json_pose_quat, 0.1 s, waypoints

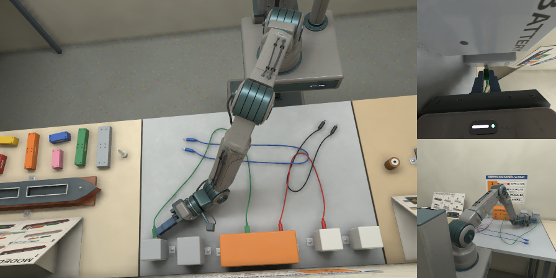R 669 -437 48, 52 -84 -13, 7 -11 99, 12. Base. Camera 771 -167 1155, -34 -9 -94, 3 99 -10
{"arm": {"position": [0.669, -0.437, 0.048], "rotation": [0.634, 0.723, 0.206, 0.181], "gripper": 0.012}, "base": [0.000, 0.000, 0.000]}

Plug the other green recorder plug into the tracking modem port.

{"arm": {"position": [0.674, -0.436, 0.049], "rotation": [0.631, 0.724, 0.204, 0.190], "gripper": 0.010}, "base": [0.000, 0.000, 0.001]}
